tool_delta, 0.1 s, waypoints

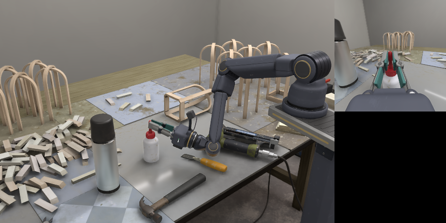R -57 584 1103, -91 -24 34, 35 1 94, 11. Camera 736, -1 44 90, 100 1 0

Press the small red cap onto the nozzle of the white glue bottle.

R500500500500498500515
